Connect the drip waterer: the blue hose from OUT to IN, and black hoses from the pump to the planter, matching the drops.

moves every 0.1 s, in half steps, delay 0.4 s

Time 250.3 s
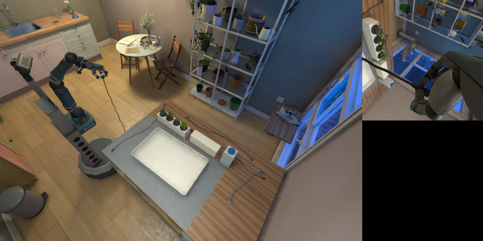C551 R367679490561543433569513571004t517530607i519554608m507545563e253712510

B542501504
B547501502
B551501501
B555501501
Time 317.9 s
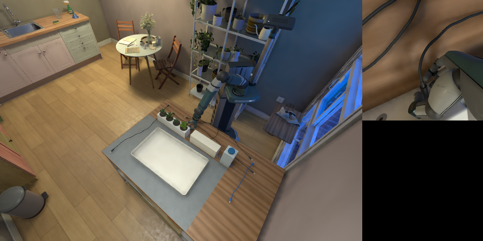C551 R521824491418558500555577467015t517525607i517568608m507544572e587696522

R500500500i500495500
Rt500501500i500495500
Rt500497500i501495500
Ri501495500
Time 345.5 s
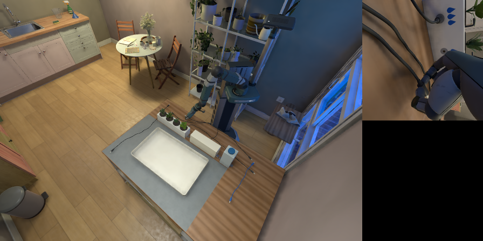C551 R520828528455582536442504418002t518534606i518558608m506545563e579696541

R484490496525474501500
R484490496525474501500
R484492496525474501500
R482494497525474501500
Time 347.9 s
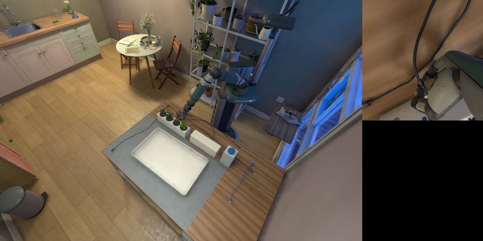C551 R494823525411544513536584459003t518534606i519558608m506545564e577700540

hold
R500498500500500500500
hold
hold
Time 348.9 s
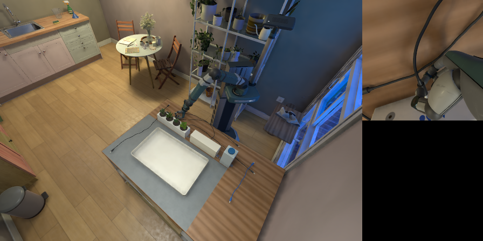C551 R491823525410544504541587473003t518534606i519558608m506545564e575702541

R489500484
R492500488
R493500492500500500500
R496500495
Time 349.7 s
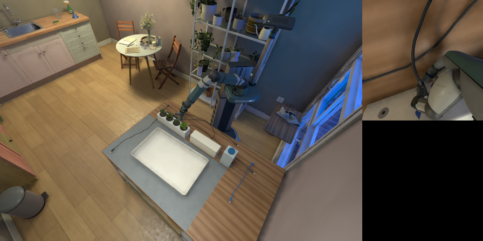C551 R487824519411546504542586471003t518534606i519558608m506545564e574706538

R497500497t499504498i501493495
Rt499505498i501492495
R497500497t500507497i502490494
R498498499500500500500t500509496i502489493m500500499
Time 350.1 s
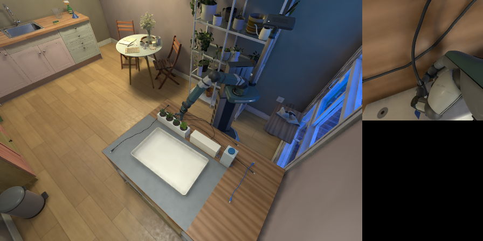C551 R487824518411546504542586471003t519534606i519558608m506545564e574706538

Rt500511495i503487492
Rt500507497i502491495
Rt500506498i502492496
Ri502492495
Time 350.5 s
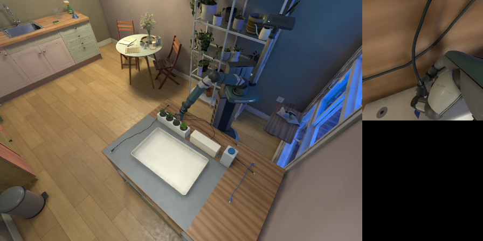C551 R486824518411546504543586471002t519534606i518558607m506545564e574707538

R499500498
R499500496
R496500493
R493498492501498498500
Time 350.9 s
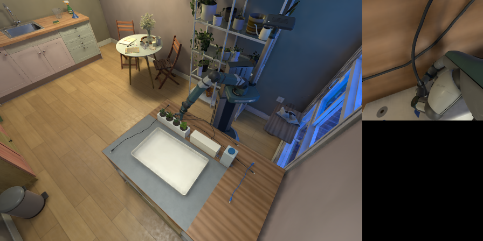C551 R486824518411546504543586471002t518534606i519558608m506545563e574707538

R493496490t499508497i501491495
R491496490501498496500t499510496i501489494
R491496490503498495500t500511495i502488493
R491498490t500513493i503486491
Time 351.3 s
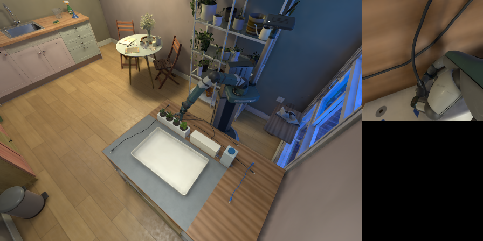C551 R486824517411546504543585471002t519533606i519557607m506545563e574707537

R491500490t500514492i503485490
R494498493500500500500t500515492i504484489
hold
hold
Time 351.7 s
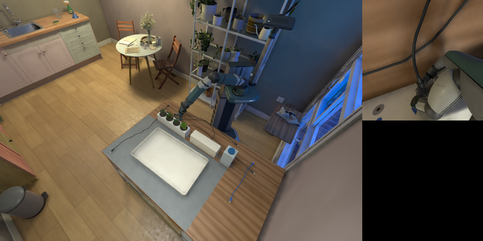C551 R485824516413549503546584473002t519534606i518558608m506545563e574708537

hold
R496500499
R499500502499500502500
R504498507499502504500
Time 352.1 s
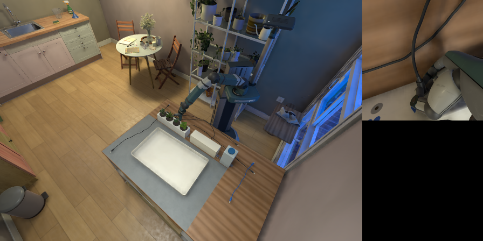C551 R484824515413549503547584473002t520534606i518557607m506545563e573709536

R504500507499502502500t499513493i503486491
Rt499514492i503485490
Rt500515491i503484489
Ri503484489
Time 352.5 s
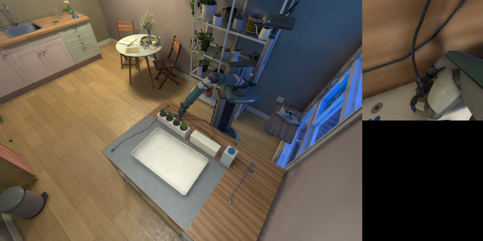C551 R484824515412548503545585473002t519534607i518557607m506545563e573709536

hold
hold
hold
hold
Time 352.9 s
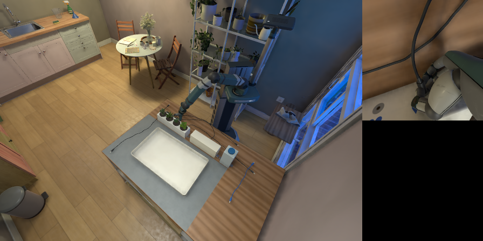C551 R484824516412547504545585472002t518534606i520557608m506545563e574709537

hold
hold
hold
R499498496501500498500t501512494i502488492
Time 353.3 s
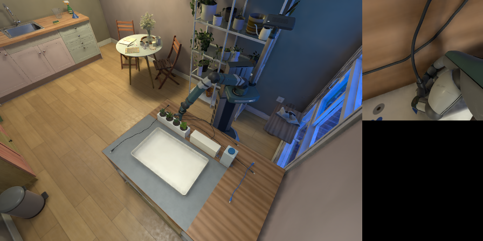C551 R484824516412547504545585472002t518534606i519557608m506545563e573709537

R496498495501498498500t500504498i500496498
Rt500499500i500501500
R496498495t499496501i500503500
Rt499494502i500505500
Rt498489500i499512500m500499505
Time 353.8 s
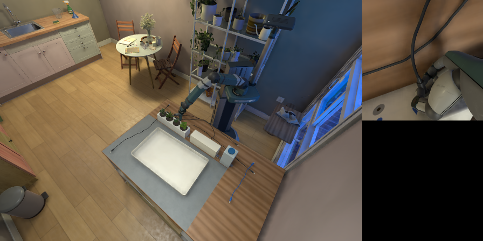C551 R484824516413549504546584472002t518534606i518557608m506545563e573709537

R504494501t499493499m500499506
R511488501t500497499i499507500m500500507
R517480501498502501500i499501500m500500506
R521476502496506499500m500500505
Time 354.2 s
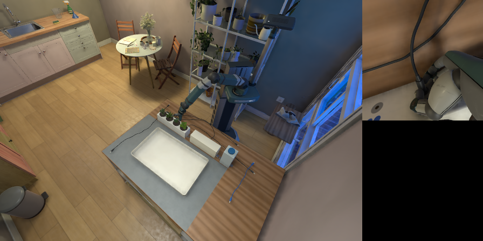C551 R484824515413548503546585473009t518529608i518561608m506545563e573709536

R521476508492514500500m500499504
R518476511488522502500
R517480516484528501500m500500501
R515482516482532501500
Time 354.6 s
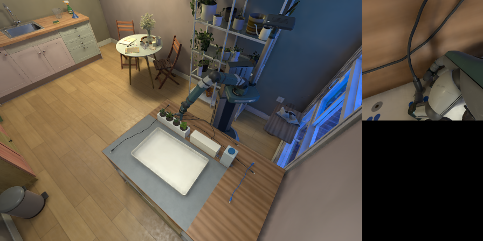C551 R486821515413548504545584471017t517524607i517570608m506544571e575706537

R510484520482532501500
R504488522482532501500
R499490523482532501500
R495494526482532501500
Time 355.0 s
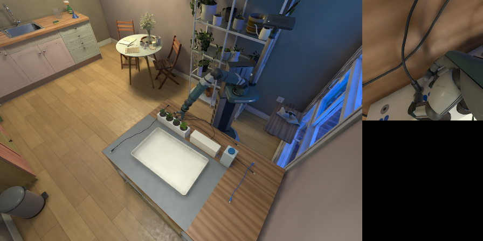C551 R491816518414548514538581456017t517524607i517569608m506543574e578700538

R494494527482532501500
R494494527482532501500
R494494527480532502500
R493496525480532502500
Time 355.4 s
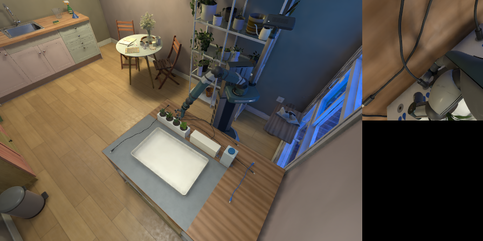C551 R491814524418550528524574438017t517525607i517569608m506544574e579696540

R489498524480532504500
R484502524480530504500
R482504522480530502500
R481506520480530502500
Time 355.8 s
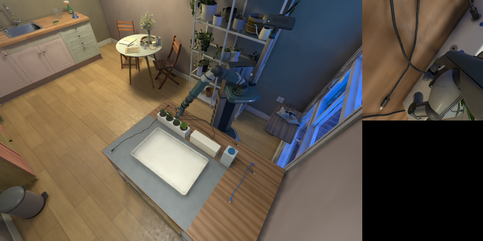C551 R490813530426554540507565424017t517525607i517569608m506544574e579695543

R479510519480530502500
R479510519478530503500
R479508519478530504500
R479508521478530504500
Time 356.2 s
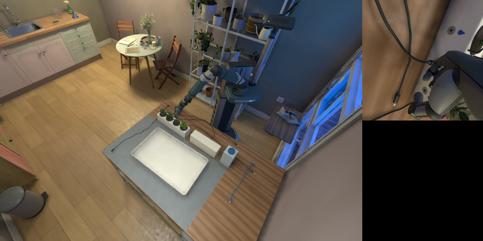C551 R487814535435560547487552416017t517525607i517569608m506544574e577697545

R479508521478530503500
R479508519478530503500
R479508519476528505500
R479508521476528505500
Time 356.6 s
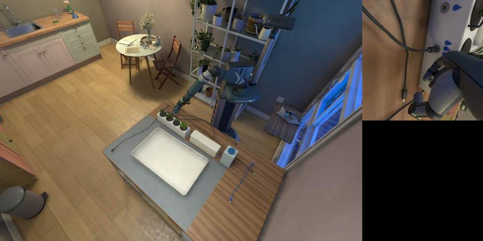C551 R483816539445566551467538414017t517525607i517569608m506544574e575700547

R479508521476528505500
R479508521476528505500
R479508521476526505500
R481508520478526504500
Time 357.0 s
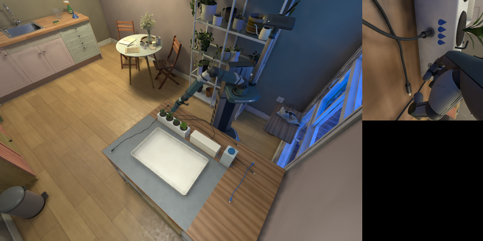C551 R479818543454574550447522418017t517525607i517569608m506544574e573703550

R484506517482520503500
R489504512486514502500
R495502506492508502500
hold
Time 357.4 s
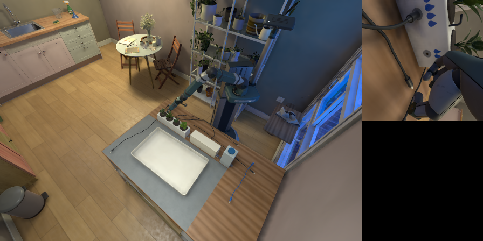C551 R474820548462581545431507428017t517525607i517569608m506544574e571707553

hold
hold
R492512494t500502499i501498499
R486526488502498499500t500505498i501495498m500500498
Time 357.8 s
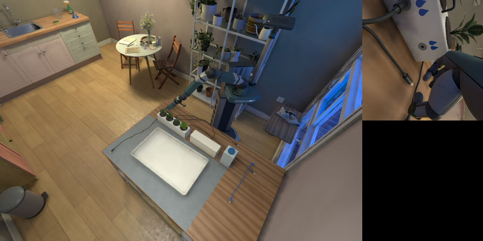C551 R473821550464584541424500435017t517525607i517569608m506544574e570709554

R483536484502496499500t500502499i500497499m499500500
R483540484t500506498i500495498m500500498
R491536490t500500501i500500501m500500501
R496530495t500503499i500496499m500500498
R499520498500500500500t500497502i500503502m500500502
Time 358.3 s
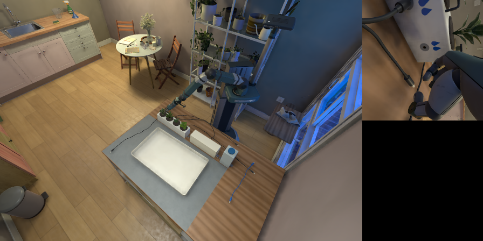C551 R471824548464584541425500434014t517526606i518567607m506544574e569712554

R501512498
R502506499t500497501
hold
Ri499501500
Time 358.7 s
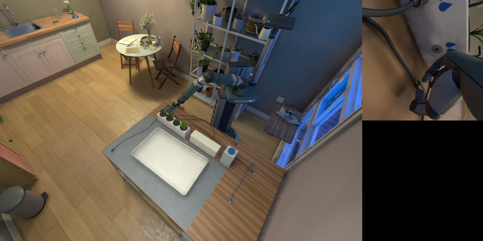C551 R469831546464584541426500433009t517529605i518565607m506543573e566720553

hold
R500502500t500505500i500496500
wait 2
Ri500496500
Ri500496501
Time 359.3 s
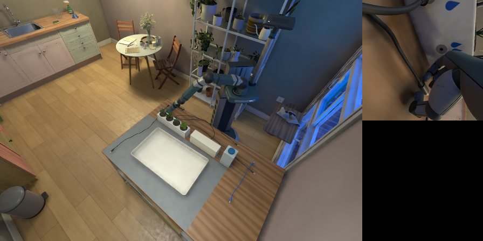C551 R469833546464584541426500433013t517527606i517567607m506543574e566721553

Rt500501500i500496501
Rt500502500i500496500
Rt500503500i500495500
Rt500501500i500499500
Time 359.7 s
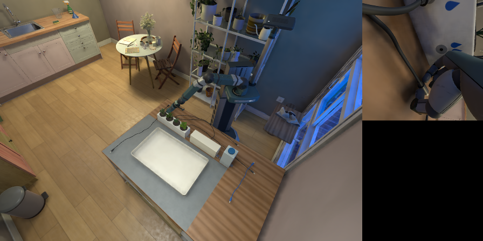C551 R469833546464584541426500433006t517532606i518563607m506543574e566721553

Rt501502499i501497499m500500499
Rt501505497i501494497m500500497
Rt501507496i501492496
Rm500500497
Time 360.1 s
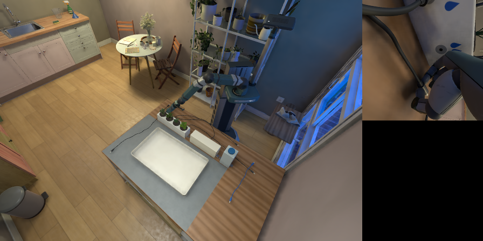C551 R469832546464584541426500433003t517533606i518560608m506543574e566721553

Rt501507497i502491496m500500497
Rm500500497
Rm500500497
Rt500507497m500500497
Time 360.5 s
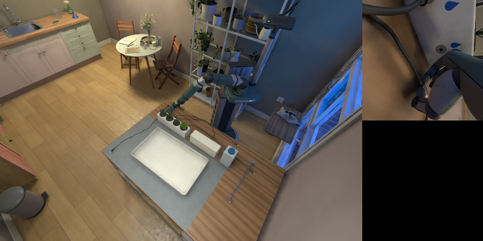C551 R469833546464584541426500433002t518534606i518559608m506544572e566721553

hold
R502496501m500500497
R502488501
R500478500504496499500t500506497i501493496m500500497
